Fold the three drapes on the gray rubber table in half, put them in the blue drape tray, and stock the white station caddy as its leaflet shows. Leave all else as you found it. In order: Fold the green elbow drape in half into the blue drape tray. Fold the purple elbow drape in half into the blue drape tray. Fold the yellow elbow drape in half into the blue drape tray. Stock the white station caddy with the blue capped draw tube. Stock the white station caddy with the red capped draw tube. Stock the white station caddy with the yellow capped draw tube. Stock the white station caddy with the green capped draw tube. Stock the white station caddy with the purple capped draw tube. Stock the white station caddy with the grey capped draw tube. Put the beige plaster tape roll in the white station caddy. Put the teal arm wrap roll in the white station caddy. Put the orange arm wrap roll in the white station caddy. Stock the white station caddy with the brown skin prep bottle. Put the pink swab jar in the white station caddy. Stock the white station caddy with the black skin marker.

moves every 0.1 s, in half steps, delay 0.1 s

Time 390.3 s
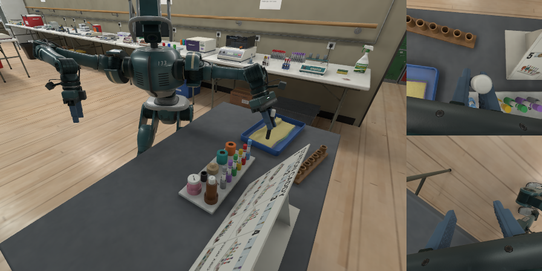C533 R365609444498598482474516595060e313551506 L564602418537585462428500431014e567578507

L415500469500508500500
L417502468500508500500
L419502468500508500500
L417502468500508502500
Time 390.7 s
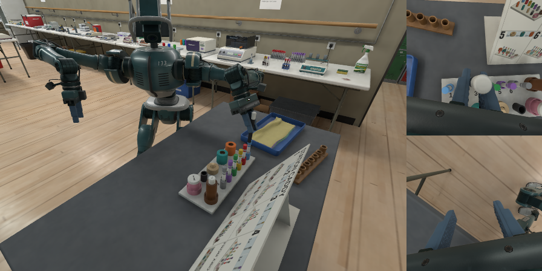C533 R365609444498598482474517595060e313551506 L545602411535585460424500435014e562579495

L417502468500508502500
L421502468500508500500
L425504468500506500500e462498447
L429504468500506500500
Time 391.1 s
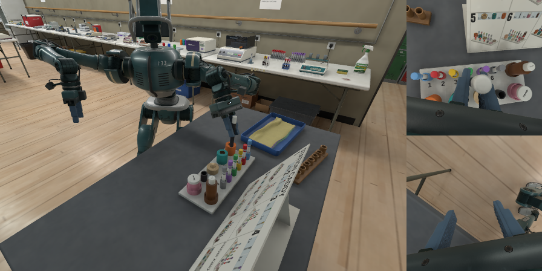C533 R365609444498598482474517595060e313551506 L527602404532585458420500440014e555581482

L435502470500506500500
L443504474500506500500
L455504479
L464504483500504500500
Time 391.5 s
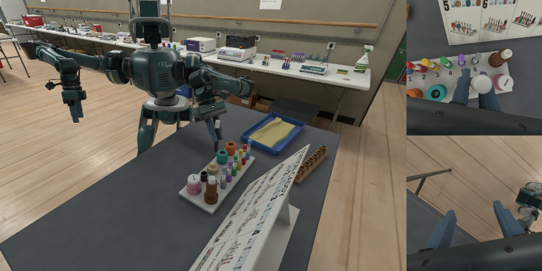C533 R365609444498598482474517595060e313552506 L512603398530585457418500443014e546581472

L472510485
L478516487498502500500
L482524487
L484530490500502500500
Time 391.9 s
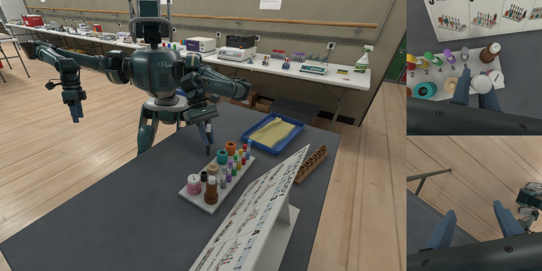C533 R365609444498598482474517595060e313552506 L505605394530585456417500445014e541582468

L488532494
L492530496500502500500
L496530498
L498530498
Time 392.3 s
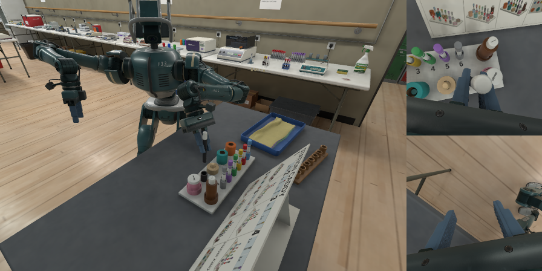C533 R365609444498598482474517595060e313552506 L503611393529585455416500446014e540585467

L500528498
L500528500
L500522500
L500516500
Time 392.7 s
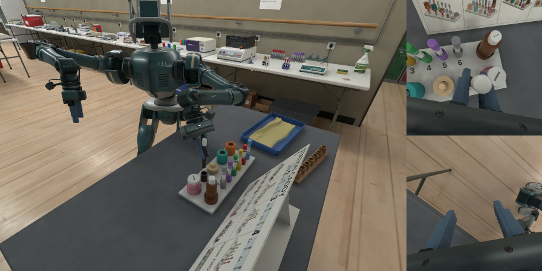C533 R365609444498598482474517595060e313552506 L502618392529585455416500446014e540588467

hold
hold
hold
L500502500
L500506500
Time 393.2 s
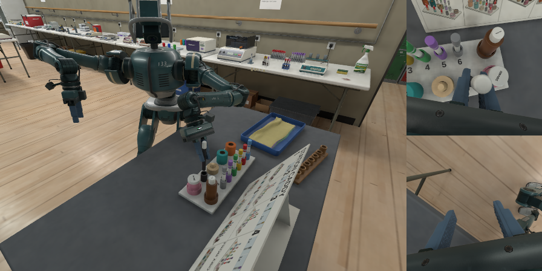C533 R365609444498598482474517595060e313552506 L502620392529585455416500446014e540589468

L502510502
L502512502
L500514500
L500514500
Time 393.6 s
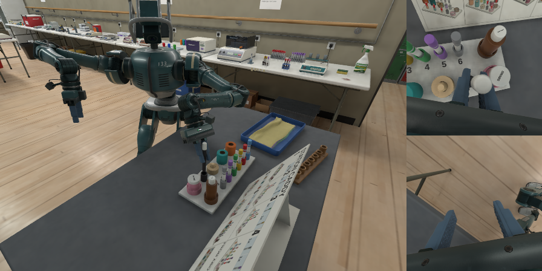C533 R365609444498598482474517595060e313552506 L503622392529585455416500446014e541590468

L500514500
L500512500e502496502
L500512500
L500510500
